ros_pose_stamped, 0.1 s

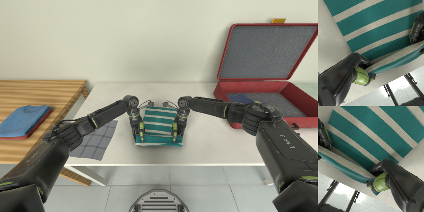R 410 -83 35, -85 21 -48, 49 0 -87, 10, tips 15 34 124, 21 59 125, 4 59 125, -12 60 121, -28 62 110. L 412 92 38, -85 -19 -49, -50 1 86, 9, tips 16 -37 124, 21 -61 125, 4 -60 124, -13 -56 122, -28 -58 109. Base. Head 0 46. Camera 105 0 625, 69 0 -72, 0 -100 0
right_pose: {position: {x: 0.4101, y: -0.0829, z: 0.0355}, orientation: {x: -0.646, y: -0.570, z: 0.290, w: 0.417}}
right_gripper: {position: 0.0102}
right_thumb: {thumb_x: 0.0146, thumb_y: 0.0341, thumb_z: 0.1243}
right_index: {index_x: 0.0210, index_y: 0.0592, index_z: 0.1254}
right_middle: {middle_x: 0.0044, middle_y: 0.0593, middle_z: 0.1253}
right_ring: {ring_x: -0.0124, ring_y: 0.0598, ring_z: 0.1212}
right_little: {little_x: -0.0277, little_y: 0.0620, little_z: 0.1096}
left_pose: {position: {x: 0.4116, y: 0.0924, z: 0.0382}, orientation: {x: 0.642, y: -0.579, z: -0.290, w: 0.411}}
left_gripper: {position: 0.0089}
left_thumb: {thumb_x: 0.0162, thumb_y: -0.0367, thumb_z: 0.1242}
left_index: {index_x: 0.0208, index_y: -0.0608, index_z: 0.1255}
left_middle: {middle_x: 0.0037, middle_y: -0.0602, middle_z: 0.1245}
left_ring: {ring_x: -0.0126, ring_y: -0.0563, ring_z: 0.1218}
left_little: {little_x: -0.0275, little_y: -0.0577, little_z: 0.1094}
base: {forward: 0.0000, left: 0.0000, turn_left: 0.000}
head: {pan: 0.001, tilt: 0.801}

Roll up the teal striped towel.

right_pose: {position: {x: 0.3959, y: -0.0829, z: 0.0345}, orientation: {x: -0.646, y: -0.570, z: 0.291, w: 0.416}}
right_gripper: {position: 0.0004}
right_thumb: {thumb_x: 0.0148, thumb_y: 0.0418, thumb_z: 0.1226}
right_index: {index_x: 0.0211, index_y: 0.0546, index_z: 0.1241}
right_middle: {middle_x: 0.0037, middle_y: 0.0574, middle_z: 0.1243}
right_ring: {ring_x: -0.0124, ring_y: 0.0596, ring_z: 0.1212}
right_little: {little_x: -0.0276, little_y: 0.0620, little_z: 0.1096}
left_pose: {position: {x: 0.3965, y: 0.0933, z: 0.0372}, orientation: {x: 0.642, y: -0.579, z: -0.290, w: 0.411}}
left_gripper: {position: 0.0000}
left_thumb: {thumb_x: 0.0152, thumb_y: -0.0407, thumb_z: 0.1232}
left_index: {index_x: 0.0212, index_y: -0.0578, index_z: 0.1244}
left_middle: {middle_x: 0.0037, middle_y: -0.0586, middle_z: 0.1239}
left_ring: {ring_x: -0.0126, ring_y: -0.0560, ring_z: 0.1217}
left_little: {little_x: -0.0274, little_y: -0.0574, little_z: 0.1094}
head: {pan: 0.001, tilt: 0.799}
